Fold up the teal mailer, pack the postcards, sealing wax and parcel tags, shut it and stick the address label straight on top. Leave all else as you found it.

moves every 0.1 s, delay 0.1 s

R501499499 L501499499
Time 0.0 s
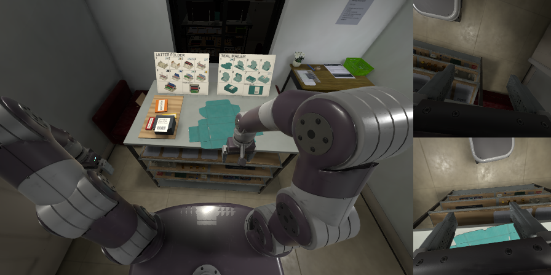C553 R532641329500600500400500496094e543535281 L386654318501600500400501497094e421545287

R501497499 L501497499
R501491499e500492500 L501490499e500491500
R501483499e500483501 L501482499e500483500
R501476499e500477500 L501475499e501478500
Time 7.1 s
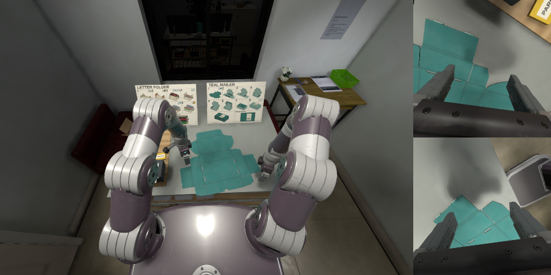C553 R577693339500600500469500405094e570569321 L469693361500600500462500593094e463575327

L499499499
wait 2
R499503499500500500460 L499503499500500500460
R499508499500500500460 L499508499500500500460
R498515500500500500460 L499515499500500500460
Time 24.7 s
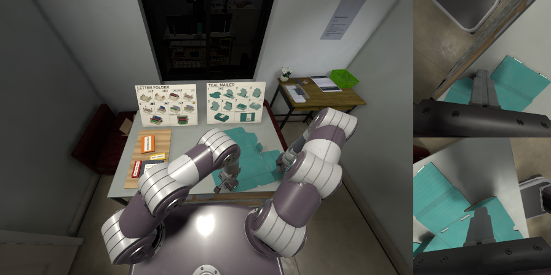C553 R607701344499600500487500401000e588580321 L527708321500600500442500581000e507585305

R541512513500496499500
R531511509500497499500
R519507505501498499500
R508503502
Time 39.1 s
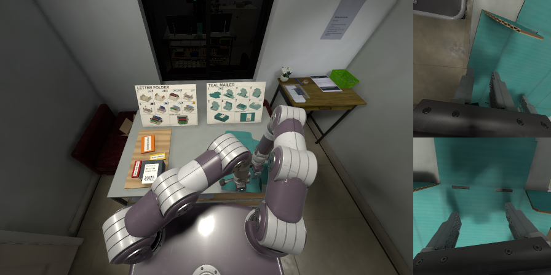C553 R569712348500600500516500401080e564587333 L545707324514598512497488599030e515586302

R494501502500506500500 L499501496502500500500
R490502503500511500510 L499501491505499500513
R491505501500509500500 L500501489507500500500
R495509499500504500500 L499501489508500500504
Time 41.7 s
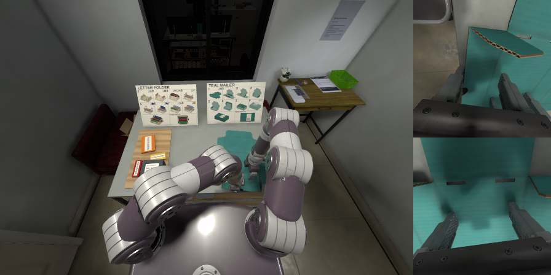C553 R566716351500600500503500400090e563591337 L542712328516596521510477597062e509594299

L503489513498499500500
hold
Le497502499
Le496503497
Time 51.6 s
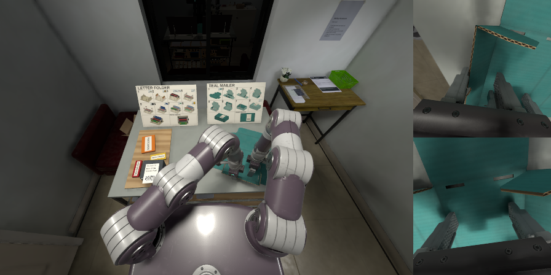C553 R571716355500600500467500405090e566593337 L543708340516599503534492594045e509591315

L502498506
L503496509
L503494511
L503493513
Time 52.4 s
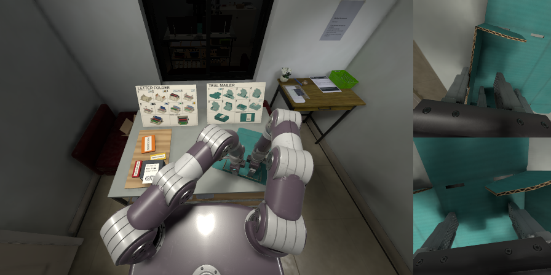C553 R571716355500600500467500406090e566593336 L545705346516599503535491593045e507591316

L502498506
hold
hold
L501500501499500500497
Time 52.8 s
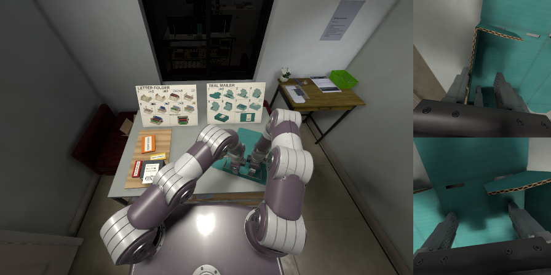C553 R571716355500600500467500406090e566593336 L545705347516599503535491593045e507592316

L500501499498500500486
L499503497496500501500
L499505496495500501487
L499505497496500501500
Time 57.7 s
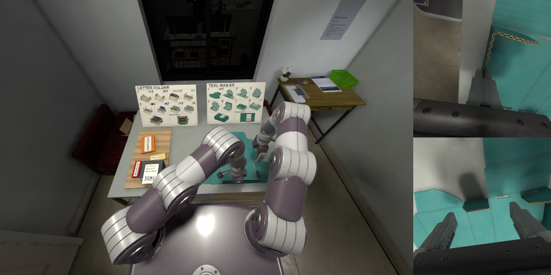C553 R577700371500600499505499400094e566585334 L543707329514599501497500600003e511587309

R499520500
R499515499
R499509499
R499504499
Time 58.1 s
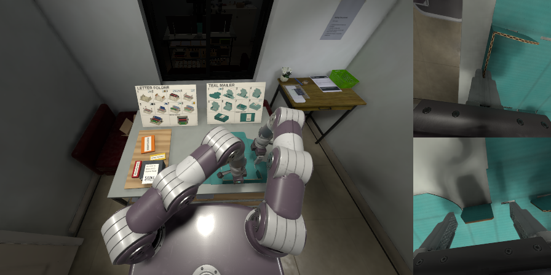C553 R577708372500600500504500400094e567592336 L543707329514599501497500600003e511587308

hold
hold
hold
R500498497
R500498494
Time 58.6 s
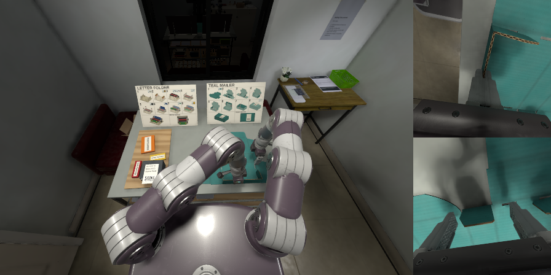C553 R577709372500600500504500400094e567593336 L543707329514599501497500600003e511587309

R500494489
R500489484
R500485482
R500485478499500500500
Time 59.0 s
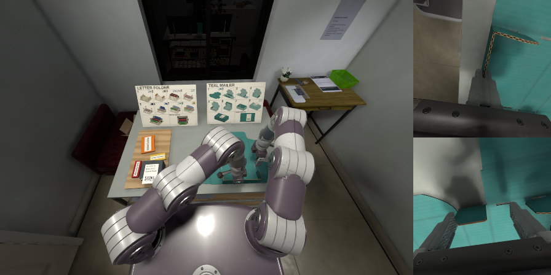C553 R578707368500600501504501400094e568589335 L543707329513599500498500600003e511587308

R500487475
R500490471
R499496468
R499501468
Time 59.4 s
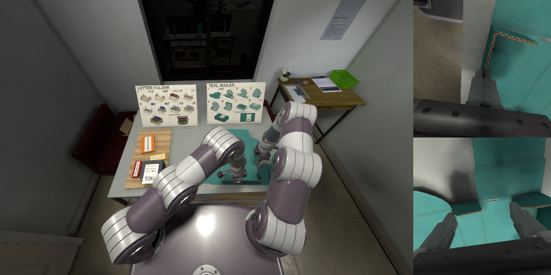C553 R579701360501600503504503400094e569581330 L543707328514599499500501600003e511587309

R498507467
R498512470
R497515477
R497516486493500502491
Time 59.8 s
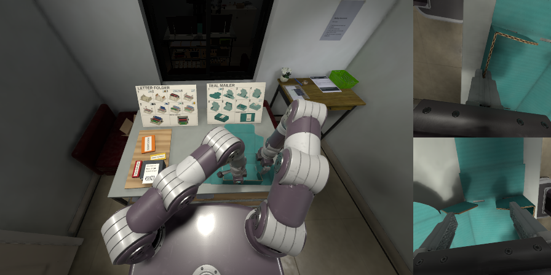C553 R580699352502600506504506400094e571577328 L543707329514599499500501600003e511588310

R497516492
hold
hold
hold
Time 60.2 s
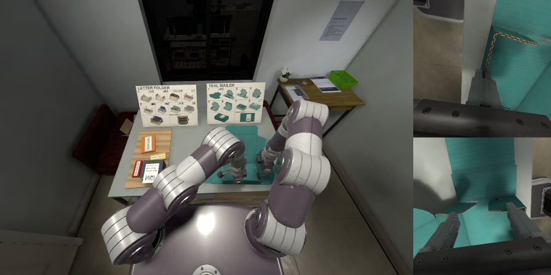C553 R580700350501600506504506400084e571577328 L544707330514599500499500600003e511588311

hold
R498512499493501502493
R498510498492502502481
R499507498491503502500
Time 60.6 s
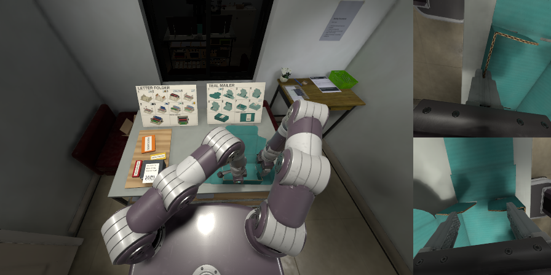C553 R580700349501600505503505400076e571577328 L543707330514599500500500600003e511588311

R500502497492504501495
R499501494493503501500
R499501493494501500500
R499501494495500500500
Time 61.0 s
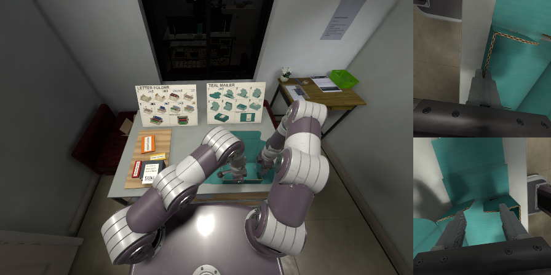C553 R579700347500600497499497400060e571577327 L543706329514599500499501600003e511587309

R499501497
hold
hold
R498502498499499500500
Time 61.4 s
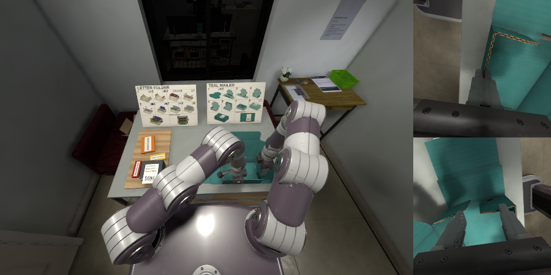C553 R579700346500600493499493400060e570578328 L543707329514599500498500600003e511587309

R497504498499498500497
R495505497499498500500
R495506497498498500500
R495507496
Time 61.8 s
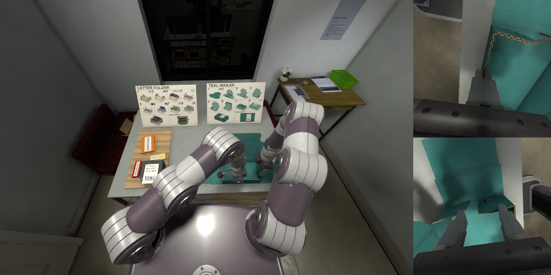C553 R578701346500600493501493400056e570579328 L543707329514599501497500600003e511587309

R496507496498499501500
R497506497
R498507498498500500497
R498507498
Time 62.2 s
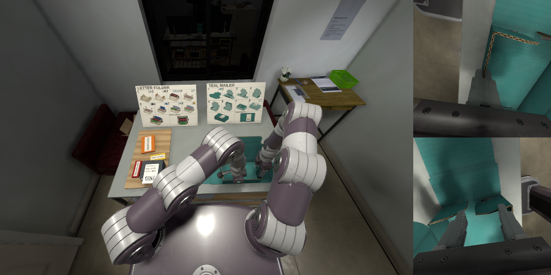C553 R578702345500600491502491400056e570580329 L543707329514599501497500600003e511587309

hold
hold
hold
hold
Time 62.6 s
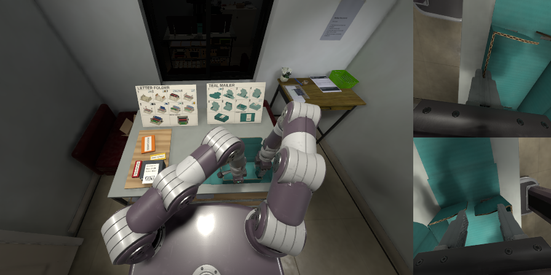C553 R578702345501599489502489401053e569580330 L543707329514599501497500600003e511587309

hold
L500500499500500500527
hold
hold
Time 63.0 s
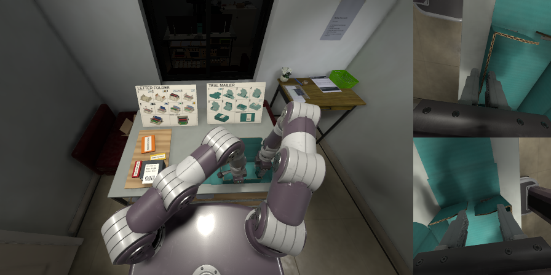C553 R578702345501599489502489401053e569580330 L543707329514599500496500600029e511587309

hold
L499496499500499500500
L499491499500496500500
L498485500499492501500
L497478500499487502500
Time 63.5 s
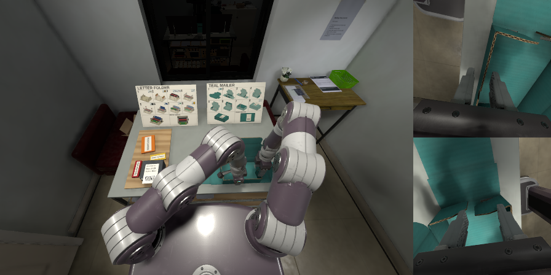C553 R578702345501599489502489401053e569580330 L543705329514599501494500600030e511586309

L490478501498483502500
L480486502498482502500
L472494504498482502500
L468497504497482503500
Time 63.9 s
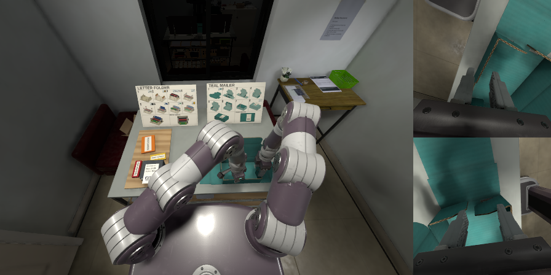C553 R577702345501599489502489401053e569580330 L539698330511599501472502596030e508579308

L467498504497482503500
L467498504498482503500
L467498504498482503500
L467498504498482503500
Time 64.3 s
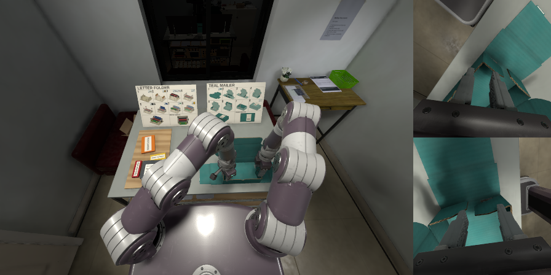C553 R578702345501599489502489401053e570580330 L526696332507600500447504585030e502575312

L468498504498482502503
L468499504498482502500
L469502504498482503504
L468504504498482503500
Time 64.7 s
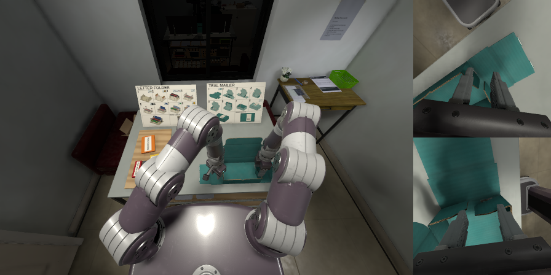C553 R578702345501599489502489401053e570580330 L512696334505600499426504568033e495573316

L469506505498482503506
L470509506498482503500
L471511506498482503507
L471513506498482503500
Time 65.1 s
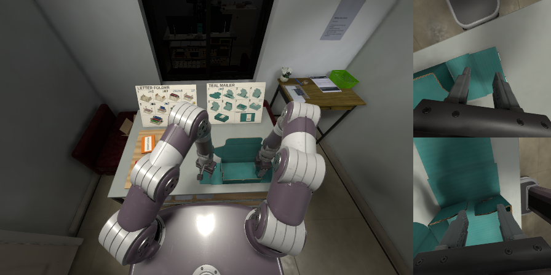C553 R578702345501599489502489401053e570580330 L499699336501600496411503545041e488574321

L471514506498482503508
L472515507498482503500
L473514507499483502508
L472515506498482502500
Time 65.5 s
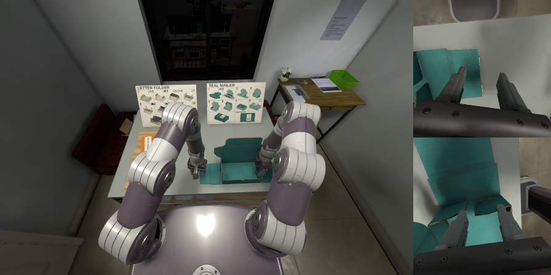C553 R578702345501599489502489401053e570580329 L487705339499600492402500520056e481580327

L475516506499484502500
L483518504499489502500
L491519502500494501500
L496517500500498501500
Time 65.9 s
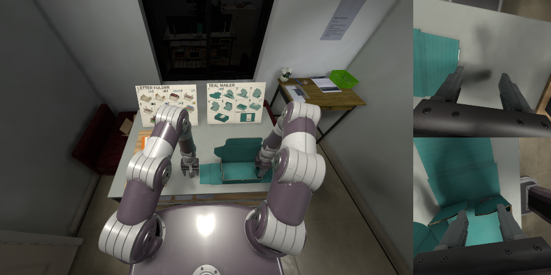C553 R578702345501599489502489401053e570580329 L478712341498599489400498498064e474587333

L499512500500500501503
L500508500
L500505499
hold
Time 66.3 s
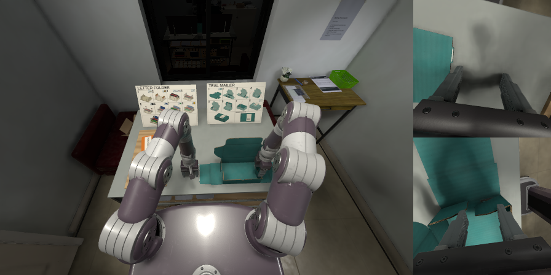C553 R578702345501599489502489401053e570580329 L477717342498599489400497496066e474592334

hold
hold
hold
L502503499
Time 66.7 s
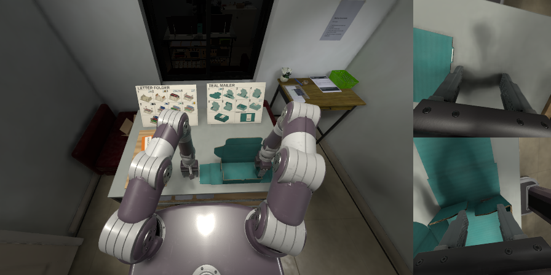C553 R578702345501599489502489401053e570580330 L477718342498599490400498496066e473592335

L504502499
L508502499
L511500499500500499500
L511496498500500494500
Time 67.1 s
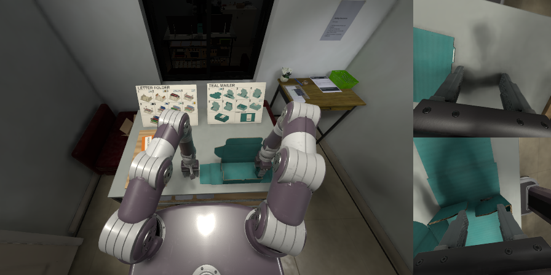C553 R578702345501599489502489401053e570580330 L478718342498599490400498495065e475592334

L509490499500499488500
L506489500500499484500
L508491500501499482500
L513493500501498481500
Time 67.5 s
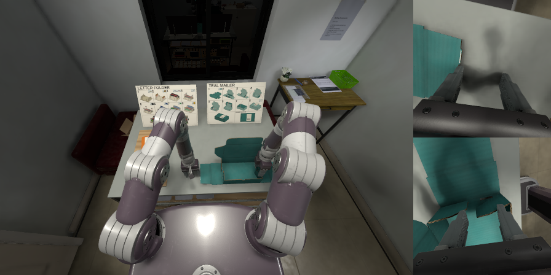C553 R578702345501599489502489401052e570580330 L481715342513599490401512494066e470590334

L519493500501498482500e485503498
L520494501501499487500e494501500
L517496500501499492500e500502501
L512498500
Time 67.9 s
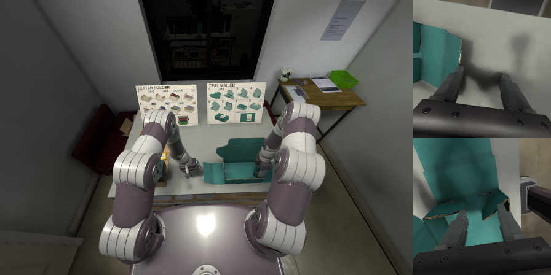C553 R578703345501599489502489401053e570580330 L487712342536593492407535492066e464590333

hold
R500505499501500501500
L502501498
hold
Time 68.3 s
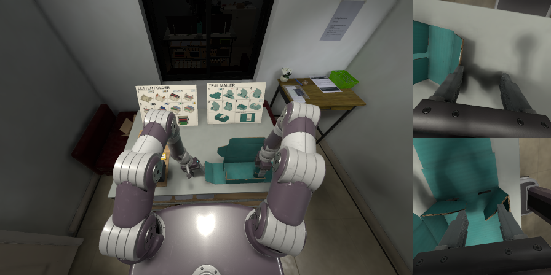C553 R578703345501599489502489401053e570581330 L490712342539592493408539491066e464591333

L502501498500501500500
R500506499 L505499499500501499500
L508496500499501498500
L515491501499500497500
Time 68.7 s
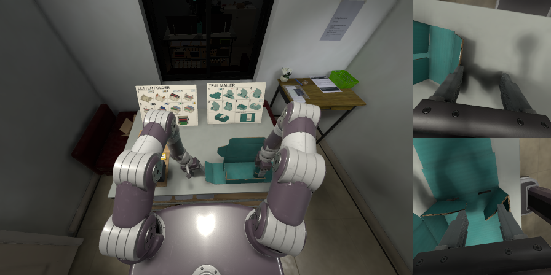C553 R578703345501599489502489401053e570581330 L490711342540591493409540492066e464591332

L521488502500500497500
L525487502
L526488501
L526488500
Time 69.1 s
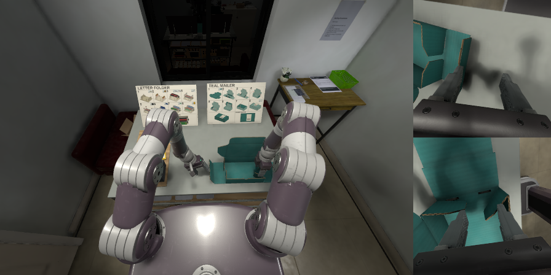C553 R578703345501599489502489401053e570581330 L497707344544590493410543492066e468588331

L526488500
R499506498 L526490501
L526493502
L526496503500500499500
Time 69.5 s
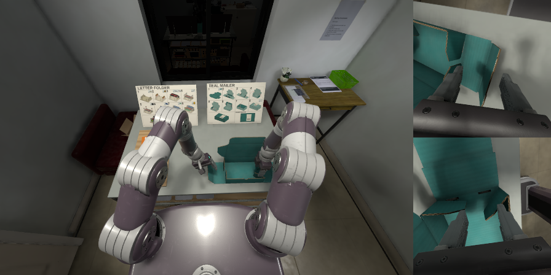C553 R578703345501599489502489401053e570581330 L508702344544590493410543491067e476584328

L526499503
L524504501500500498500
L522507501500500498497
L518506501
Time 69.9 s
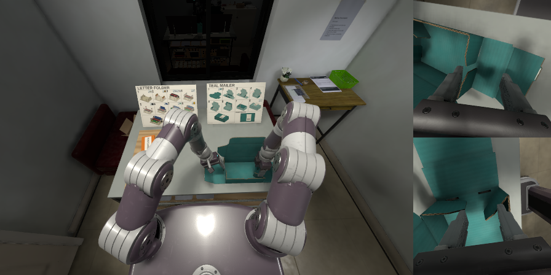C553 R577703345501599489502489401053e570580330 L519702345545589493411544491067e482586327

L513503500
hold
hold
L500499500
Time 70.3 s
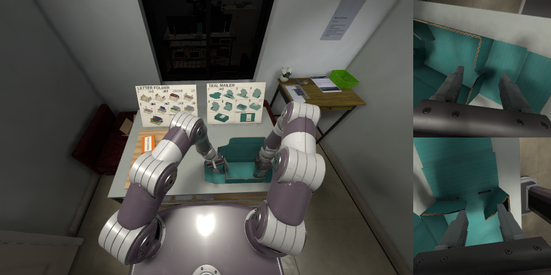C553 R577703345501599489502489401053e569580330 L524704345545589493411545491064e486588326

hold
hold
hold
L496492499500500500503
L491484499
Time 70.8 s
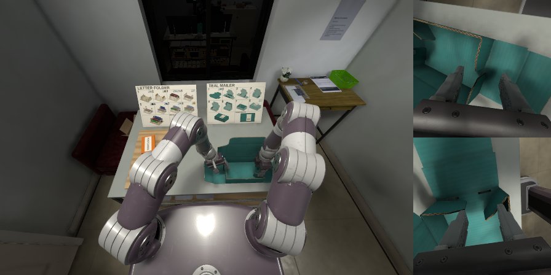C553 R577703345501599489502489401053e570580330 L525704346545589493411545491064e486588326

L479480498500501501500
L466480498500501502500
L456488498500500503500
L450496497500500503500
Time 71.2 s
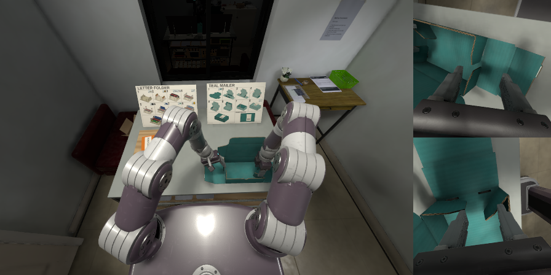C553 R577703345501599489502489401053e570581330 L516696345544589493410544492067e480580326

L448501497499501503500
L448502497
L453506497500501503500
L460512497
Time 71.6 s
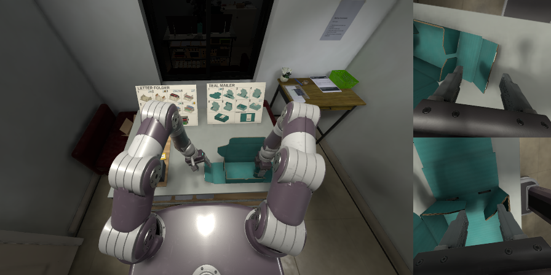C553 R578703345501599489502489401053e570581330 L495696345542590492409541492067e466577328

L481521498500500502500
L502528498
L514530499
L518527499
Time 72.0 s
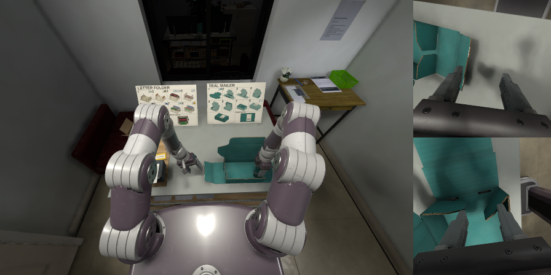C553 R578703345501599489502489401053e570581330 L487704344540591492408539493067e461584331

L523514500500500499500
L527501500500500497500
L527489501501499496500
L525483501501499497500
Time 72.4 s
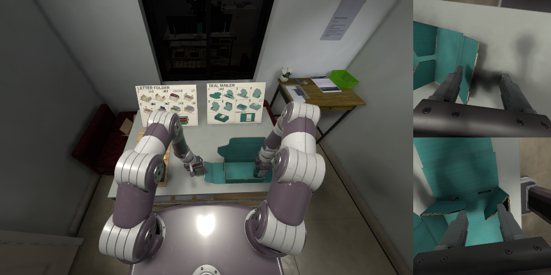C553 R578703344501599489502489401053e570580329 L496711344541591491409540493067e468591331

L524481500500500498500
L523483500
L518487500500500499500
L512491500
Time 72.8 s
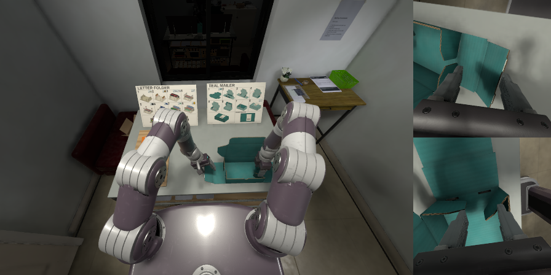C553 R578703345501599489502489401053e570581330 L506704344544590492410543492067e474586328

L506495500
hold
hold
hold
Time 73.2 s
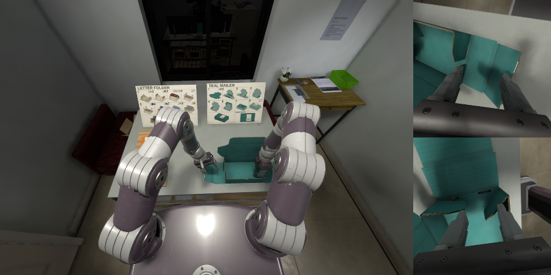C553 R578703345501599489502489401053e570581330 L509701344544589492410544492067e476584327

L492500499500500502500
L483501499500500504500
L469502499500501507500
L458503500500501510500
